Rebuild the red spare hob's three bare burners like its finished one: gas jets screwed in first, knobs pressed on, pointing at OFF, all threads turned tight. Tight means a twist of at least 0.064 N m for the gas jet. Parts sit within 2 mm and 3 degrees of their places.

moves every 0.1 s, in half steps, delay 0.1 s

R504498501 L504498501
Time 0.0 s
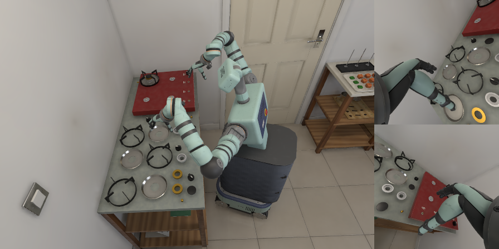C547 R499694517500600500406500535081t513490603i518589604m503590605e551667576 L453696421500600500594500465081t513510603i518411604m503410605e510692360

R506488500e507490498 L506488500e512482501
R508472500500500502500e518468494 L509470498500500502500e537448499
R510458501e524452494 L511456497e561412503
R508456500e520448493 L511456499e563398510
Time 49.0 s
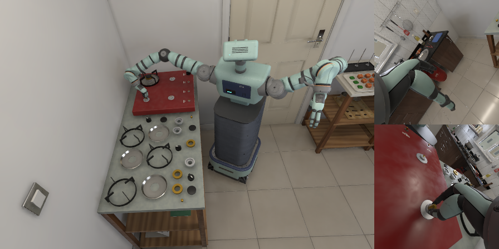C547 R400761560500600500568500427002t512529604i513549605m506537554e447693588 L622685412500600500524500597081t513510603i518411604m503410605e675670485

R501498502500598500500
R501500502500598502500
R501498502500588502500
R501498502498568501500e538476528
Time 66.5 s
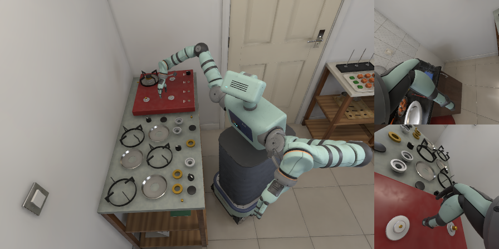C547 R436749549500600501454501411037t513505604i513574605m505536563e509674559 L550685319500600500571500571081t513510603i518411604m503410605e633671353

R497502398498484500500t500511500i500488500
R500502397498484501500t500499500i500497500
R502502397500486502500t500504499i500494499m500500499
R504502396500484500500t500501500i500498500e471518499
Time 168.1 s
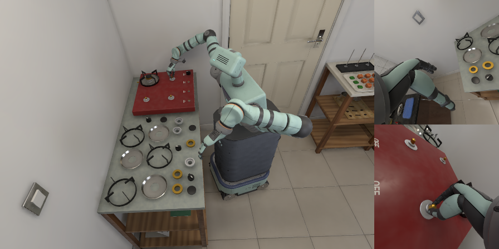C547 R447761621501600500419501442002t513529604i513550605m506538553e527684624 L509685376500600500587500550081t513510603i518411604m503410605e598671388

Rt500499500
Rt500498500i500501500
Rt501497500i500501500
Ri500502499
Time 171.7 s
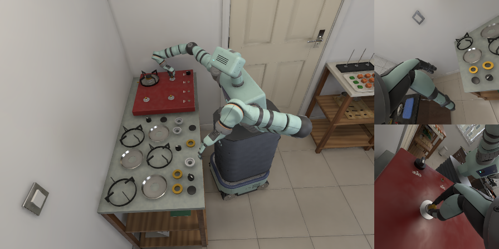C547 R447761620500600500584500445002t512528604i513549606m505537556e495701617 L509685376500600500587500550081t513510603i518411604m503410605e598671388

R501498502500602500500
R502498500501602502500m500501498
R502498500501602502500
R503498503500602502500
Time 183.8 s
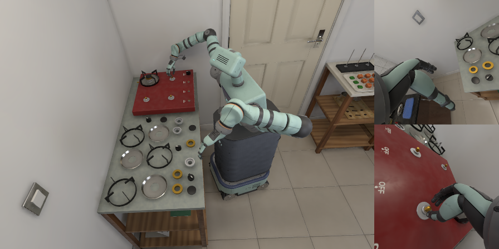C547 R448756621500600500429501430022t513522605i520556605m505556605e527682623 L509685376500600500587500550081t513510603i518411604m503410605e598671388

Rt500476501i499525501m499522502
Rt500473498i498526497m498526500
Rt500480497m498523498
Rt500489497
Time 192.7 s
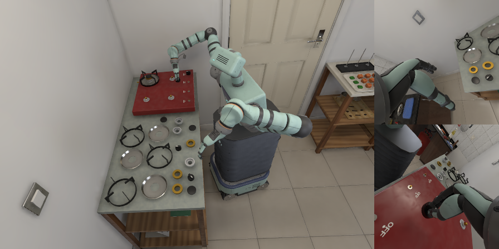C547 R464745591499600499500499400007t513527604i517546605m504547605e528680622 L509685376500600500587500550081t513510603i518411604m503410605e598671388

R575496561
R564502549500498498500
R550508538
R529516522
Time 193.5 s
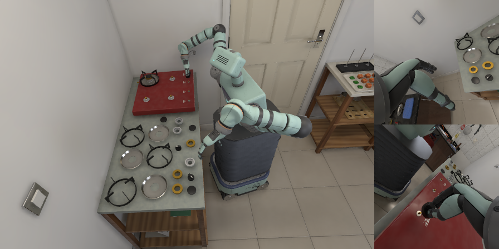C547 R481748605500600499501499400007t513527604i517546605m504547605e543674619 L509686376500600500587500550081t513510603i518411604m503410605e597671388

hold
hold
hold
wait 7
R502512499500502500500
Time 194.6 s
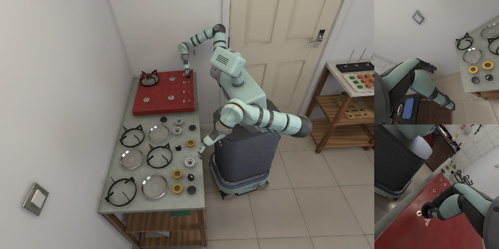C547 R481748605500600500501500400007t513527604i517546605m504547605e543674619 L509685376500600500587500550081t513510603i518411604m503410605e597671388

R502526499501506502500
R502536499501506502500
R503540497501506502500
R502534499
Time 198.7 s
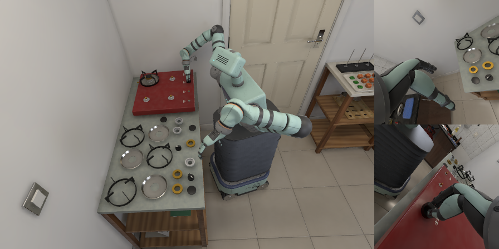C547 R481760605499600500496500400009t513526605i518547606m504548605e540676620 L509685376500600500587500550081t513510603i518411604m503410605e598671388

Rt500498500i501501500m500502500
R502496500t500498500i500502500m500502500
Rt500495500i500508500m500507500
Ri499509500m500507500
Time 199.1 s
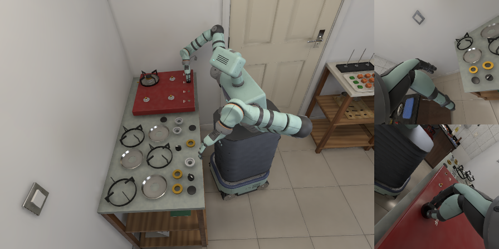C547 R481759605499600501496501400014t513523605i519549606m504550605e540676620 L509685376500600500587500550081t513510603i518411604m503410605e598671388

Rt500499500
hold
Rm499501500
hold
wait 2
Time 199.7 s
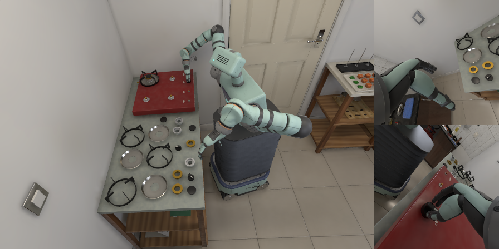C547 R481760605499600501496501400023t513521605i518557606m503557605e540676620 L509685376500600500587500550081t513510603i518411604m503410605e597671388

R502494500
R502486500
R502476499
R502464499
R502456500
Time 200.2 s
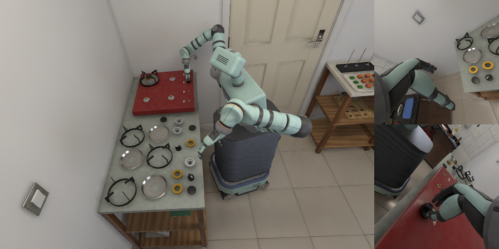C547 R481757605499600501496501400023t513521605i518557606m503557605e541675620 L509685376500600500587500550081t513510603i518411604m503410605e597671388

R502458500
R502466499
R502480500
hold
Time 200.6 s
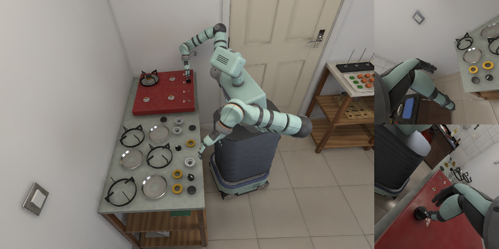C547 R481749605499600501496501400023t513521605i518557606m503557605e544672618 L509685376500600500587500550081t513510603i518411604m503410605e597671388

hold
hold
hold
B500501500
B502507500
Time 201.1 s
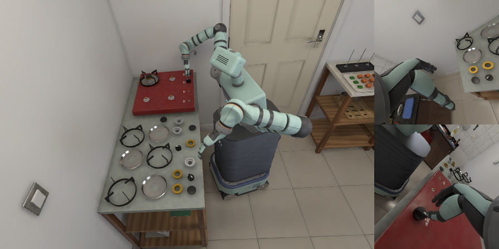C547 R481748605499600501496501400023t513521605i518557606m503557605e544672618 L509685376500600500587500550081t513510603i518411604m503410605e597671388

R502496499 B505517500
B508528500
B511539500
B514548501
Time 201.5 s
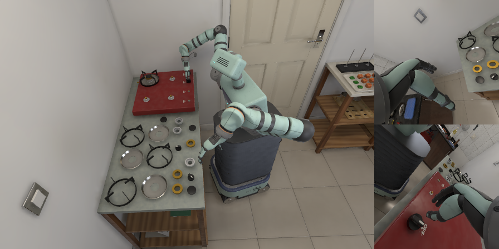C547 R481748596499600500496500400023t513521605i518557606m503557605e544672610 L509685368500600499587500550081t513510603i518411604m503410605e597671380

B515554501
B516558501
B517561500
B517561500
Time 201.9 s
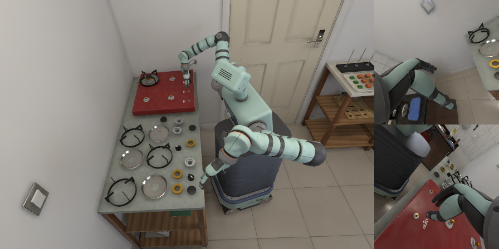C547 R481748569499600501496501400023t513521605i518557606m503557605e544672586 L509685341500600500586500550081t513510603i518411604m503410605e597671356

B517558501
B515553501
B513548500
B511540500
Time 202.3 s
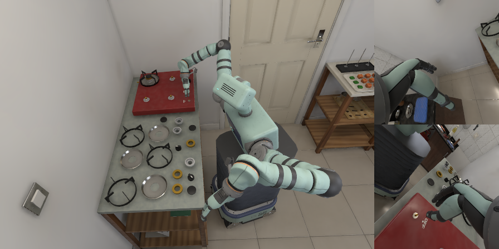C547 R480748542499600501496501400023t513521605i518557606m503557605e543672559 L509686314500600500586500550081t513510603i518411604m503410605e597671330

B509529501
B505518500
B502507500
hold
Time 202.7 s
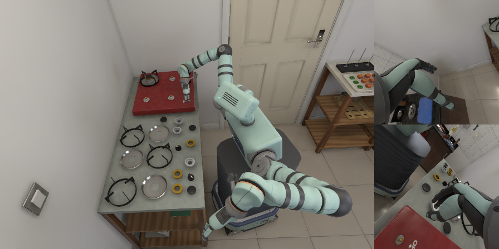C547 R480748530499600501496501400023t513521605i518557606m503557605e543672545 L509686302500600500586500550081t513510603i518411604m503410605e598671315

hold
hold
hold
hold
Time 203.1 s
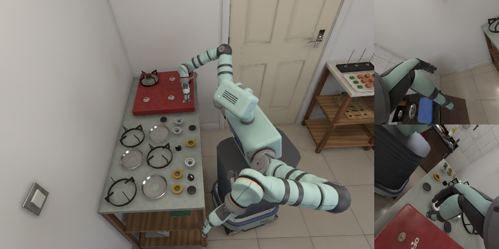C547 R480748532499600500496500400023t513521605i518557606m503557605e543672545 L509685304500600499586500550081t513510603i518411604m503410605e597671315

hold
hold
hold
R496488493500492500500t500499500i500501500m500502500
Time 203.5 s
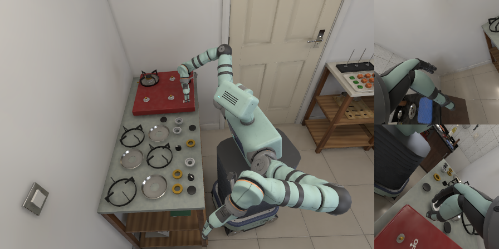C547 R480748531499600501496501400023t513521605i518557606m503557605e543672545 L509685303500600500586500550081t513510603i518411604m503410605e597671315

R489478481500484500500
R480484466500478500500
R471492453500474500500
R463500445500470500500
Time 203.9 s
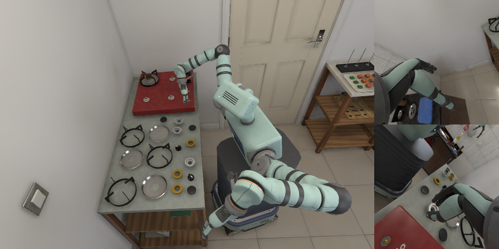C547 R477745526499600501510501400025t513521605i518558606m503559605e540673545 L509685303500600500586500550081t513510603i518411604m503410605e597671315

R460504438500464500500
R461508434498464500500
R464508431498464501500
R471508428500462502500
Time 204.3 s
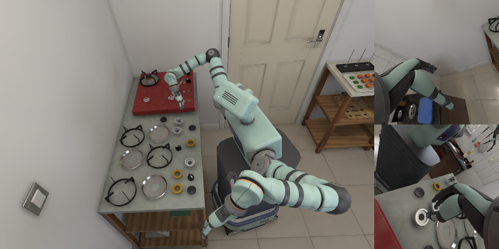C547 R468747512500600500536500407025t513521605i518558606m503559605e526679548 L509685303500600500586500550081t513510603i518411604m503410605e597671315

R480508427500464502500
R486506426500464500500
R490506427500464500500
R494508428498464501500
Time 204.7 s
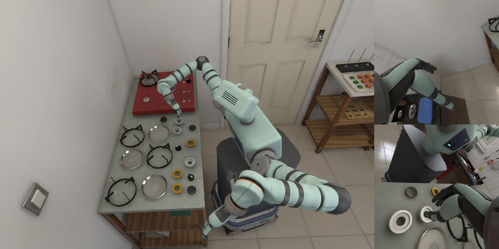C547 R463749495499600500561501421025t513521605i518558606m503559605e509691549 L509685303500600500586500550081t513510603i518411604m503410605e598671315

R500506428498462500500
R504506427500462500500e428546467
R506506427500464500500e430536459
R511506426500464500500
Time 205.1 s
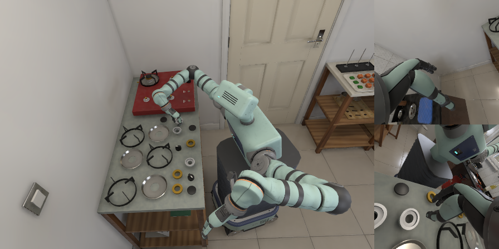C547 R463751479499600500581501442025t513521605i518558606m503559605e493703544 L509685303500600500586500550081t513510603i518411604m503410605e598671315

R513506427500464500500
R516506430498464500500
R520506431498464500500
R524506430498464500500
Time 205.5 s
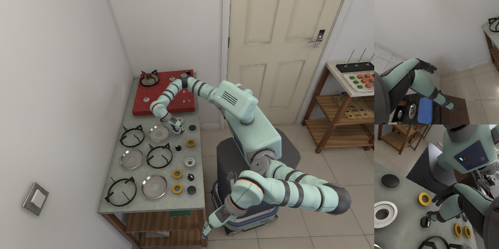C547 R466753462500600500594500467025t513521605i518558606m503559605e479710532 L509686303500600500586500550081t513510603i518411604m503410605e598671315

R526508430500464502500
R530508433500464502500
R535508435498464500500
R535508435498462500500
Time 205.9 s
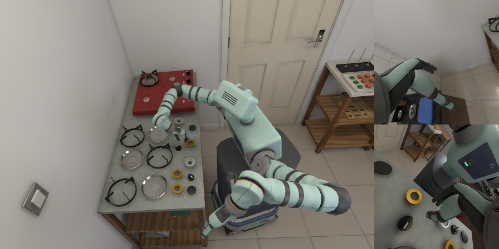C547 R472756447500600500600500495025t513521605i518558606m503559605e468714517 L509686303500600500586500550081t513510603i518411604m503410605e598671315

R533508434500464500500
R529510427500464500500
R527512420498464500500
R521512410498464500500
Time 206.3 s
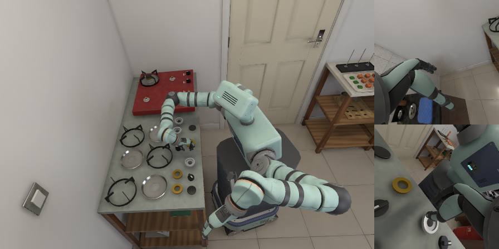C547 R479758431500600500597500524025t513521605i518558606m503559605e461715497 L509685303500600500586500550081t513510603i518411604m503410605e598671315

R515512403500464500500
R508514403500466502500
R505514410498468501500
R502516426498472501500
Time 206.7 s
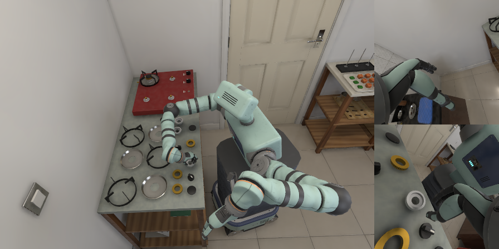C547 R481762409500600501587499549025t513521605i518558606m503559605e461713469 L509686302500600500586500550081t513510603i518411604m503410605e598671315

R501518447498480501500
R501518473498488501500
R500518494
R500510500
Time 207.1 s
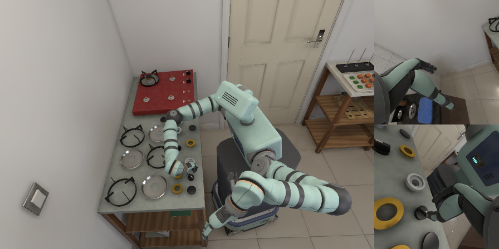C547 R482767399500600501579499561025t513521605i518558606m503559605e465712453 L509686303500600500586500550081t513510603i518411604m503410605e598671315

R501502502498500500500
hold
hold
hold
hold
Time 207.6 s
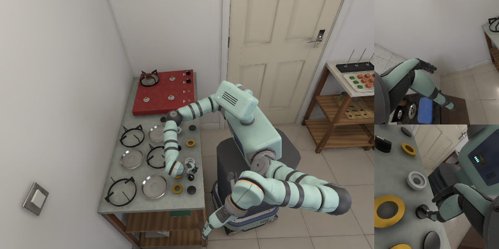C547 R482768399500600500579500561025t513521605i518558606m503559605e465713453 L509686303500600500586500550081t513510603i518411604m503410605e598671315

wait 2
R500506502
R499516504
R499524504
R500526502500498502500t500504500i500495500m500497500
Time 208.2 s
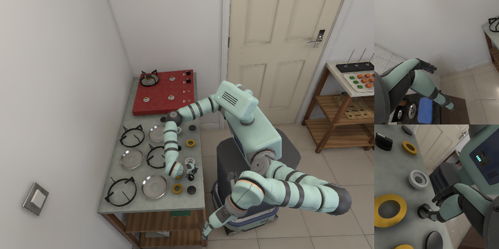C547 R481771399500600500579500561025t513521605i518558606m503559605e465714453 L509686303500600500586500550081t513510603i518411604m503410605e598671315

R501522502t500506500i500493500m500494500
R501514502t500506500i500492500
Rt500506500i500492500m500494500
R501498502t500506499i500492499m500494499
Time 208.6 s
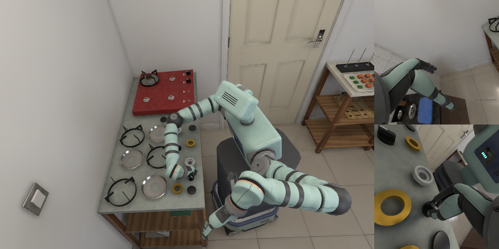C547 R481775399500600500579500561013t513526605i518551606m503553606e466717452 L509686303500600500586500550081t513510603i518411604m503410605e598671315

Rt500506499i499493499m500494499
Rt500502500i499496499m500499500
Rt501508497i499493497m500499499
Rt502515495i499490496m501497498
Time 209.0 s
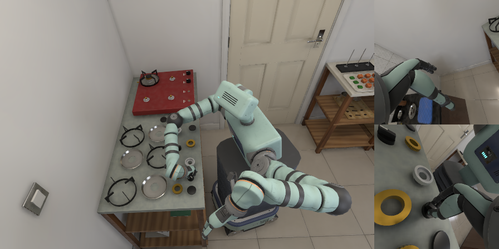C547 R481775399500600500579500561009t512527605i518547606m503550606e466717452 L509686303500600500586500550081t513510603i518411604m503410605e598671315

Rt502519493i499488495m501495498
hold
Ri499487495
hold
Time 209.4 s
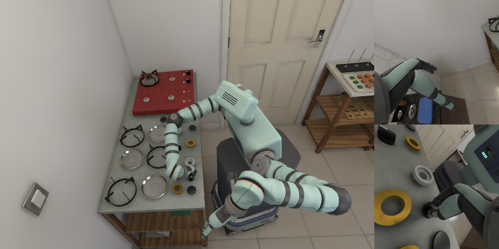C547 R481775399500600500579500561007t512528604i518547606m504549605e466717452 L509686303500600500586500550081t513510603i518411604m503410605e598671315

R501496502
R501484502500502500500
R501470504500504500500
R502456517500510500500
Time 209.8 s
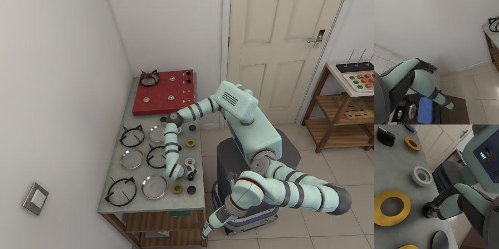C547 R481773399500600500580500561007t512528604i517547606m504549605e466716453 L509686303500600500586500550081t513510603i518411604m503410605e598671315

R501448535500516500500
R499450562500522500500
R495458585500526498500e478504600
R492468601500528498500
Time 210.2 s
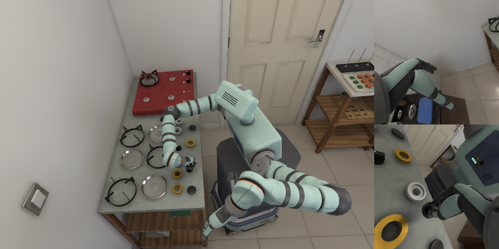C547 R480763409499600500587501549007t512528604i517547606m504549605e462712463 L509686303500600500586500550081t513510603i518411604m503410605e598671315

R491478607500530498500
R487484606500530498500
R482486603502532499500
R480486594502534499500
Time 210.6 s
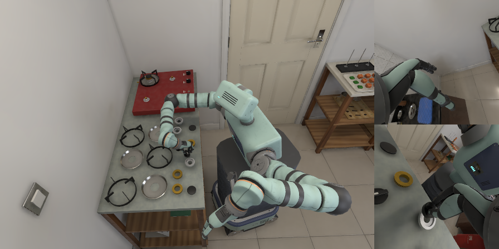C547 R477759431500600499596501528007t512528604i517547606m504549605e460714491 L509686303500600500586500550081t513510603i518411604m503410605e598671315

R476486585500536500500
R473486580500536500500
R471488579502536499500
R471488579502538499500
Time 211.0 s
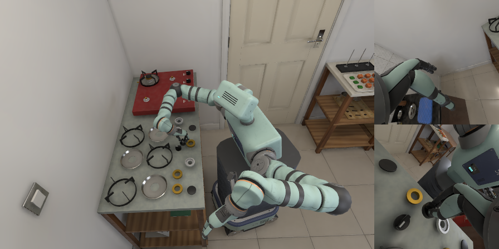C547 R471756450500600499600500500007t512528604i517547606m504549605e467712514 L509685303500600500586500550081t513510603i518411604m503410605e598671315

R474488578500538500500
R480488579500536500500t504517494
R485488581502536500500
R492488580502536500500
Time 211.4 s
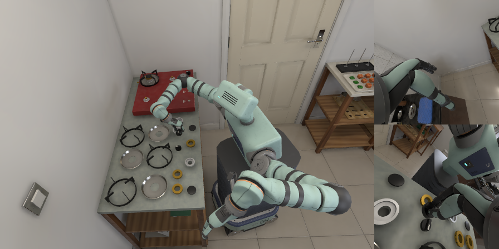C547 R465754467500600499596500471007t512528605i517547606m504549605e478708531 L509685303500600500586500550081t513510603i518411604m503410605e598671315

R496488580502536500500
R500488579500536500500
R504488580500536500500
R508488581502536500500
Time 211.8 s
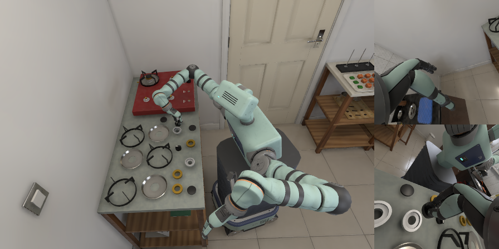C547 R464752485500600499584500446007t513528605i517547606m504549605e493701544 L509685303500600500586500550081t513510603i518411604m503410605e598671315

R511488579502538500500
R513488578500538498500
R515488578500536498500
R517488579500536500500
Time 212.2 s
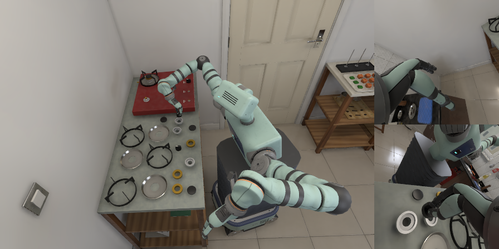C547 R466750503500600500565500424007t513528605i517547606m504549605e510691549 L509685303500600500586500550081t513510603i518411604m503410605e598671315

R521488580500536500500
R525488581502536500500
R528486584502536500500
R531484587500536500500e551474493
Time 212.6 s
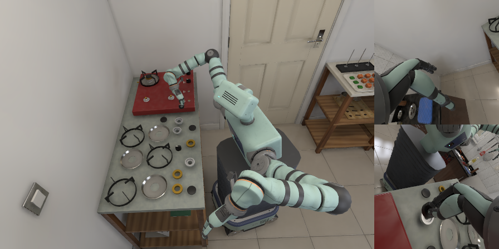C547 R470748521500600500541500409007t513528605i517547606m504549605e524680549 L509685303500600500586500550081t513510603i518411604m503410605e598671315

R536484586500536498500e548480492
R535486579502534499500e540482490
R533490573502532500500e534486490
R528496559500528500500
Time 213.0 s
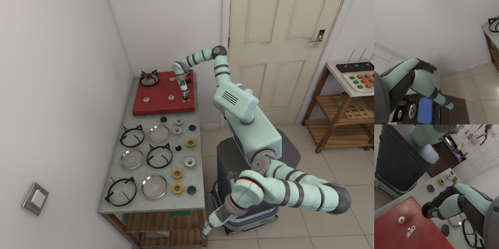C547 R478745540500600500514500401007t513528605i517547606m504549605e535675547 L509685303500600500586500550081t513510603i518411604m503410605e597671315

R523502545500522498500
R514510526502512499500
R506516510
R502510500t502517494i500488495m499496498
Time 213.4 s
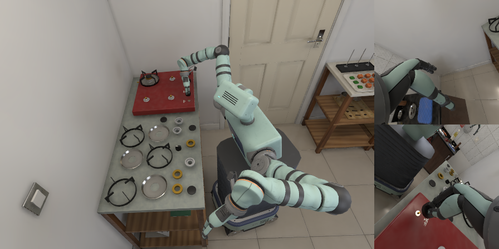C547 R481747548500600500500500400007t513528605i517547606m504549605e539674546 L509685303500600500586500550081t513510603i518411604m503410605e597671315

R502502499
hold
hold
hold
hold
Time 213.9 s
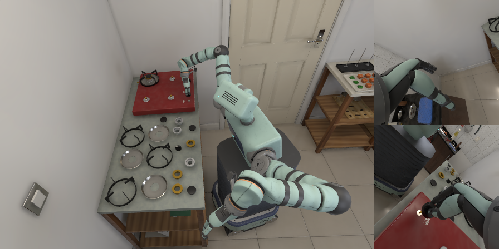C547 R482748548500600500501500400007t513528605i519547606m503549605e539674546 L509685303500600500586500550081t513510603i518411604m503410605e597671315

hold
R500498498
hold
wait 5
R502504499500504502500
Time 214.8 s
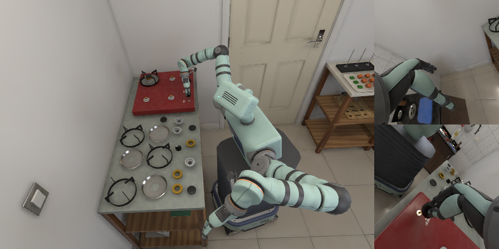C547 R481748548500600500501500400007t513528605i519547606m503549605e538674546 L509685303500600500586500550081t513510603i518411604m503410605e597671315

R502514499498508501500
R502522499498512501500
R504530499498514501500
R504532499498510501500
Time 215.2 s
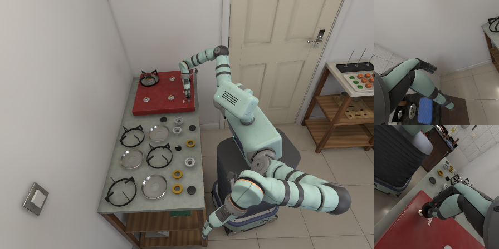C547 R481753548499600499493499400007t513528605i519547606m503549605e539675546 L509685303500600500586500550081t513510603i518411604m503410605e597671315

R502528499500506500500
R502520499500504500500
R502514500
R502506500
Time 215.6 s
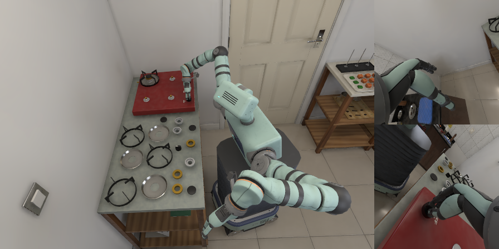C547 R482759548499600498489498401007t513528605i519547606m503549605e537676547 L509685303500600500586500550081t513510603i518411604m503410605e597671315

hold
hold
R502502499
R502510499
R502516500500498500500
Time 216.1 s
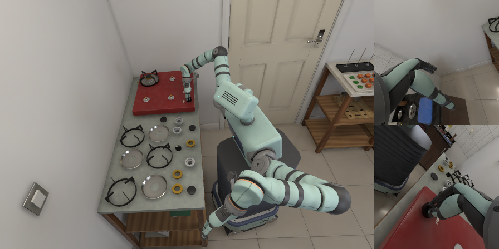C547 R482760548499600498489498401007t513528605i519547606m503549605e537677548 L509685303500600500586500550081t513510603i518411604m503410605e597671315

R502520500
R500524500
R500526502
hold
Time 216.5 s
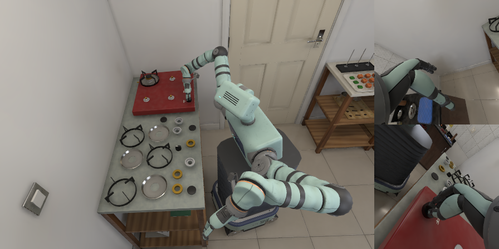C547 R482760547499600499489499401007t512528605i519546605m503549605e536677548 L509686302500600500586500550081t513510603i518411604m503410605e597671315

hold
R500518502
R500508502
R500500502
